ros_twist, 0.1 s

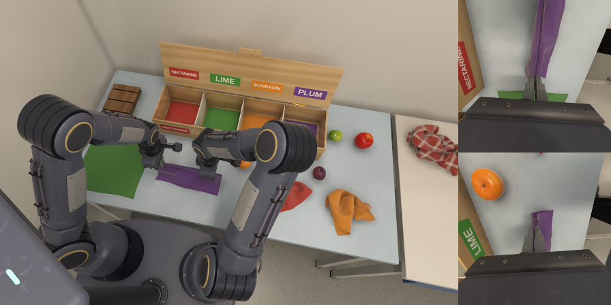R 382 -82 88, 0 0 -100, -100 1 0, 3. L 384 108 88, 0 0 -100, -100 1 0, 3. Base. Camera 40 -208 1003, 42 8 -90, 18 -98 0

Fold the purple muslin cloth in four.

right_twist: {linear: {x: 0.048, y: -0.006, z: -0.038}, angular: {x: 0.00, y: 0.00, z: 0.00}}
right_gripper: {position: 0.001}
left_twist: {linear: {x: 0.041, y: 0.000, z: -0.043}, angular: {x: 0.00, y: 0.00, z: 0.00}}
left_gripper: {position: 0.006}
cmd_vel: {linear: {x: 0.000, y: 0.000}, angular: {z: 0.00}}
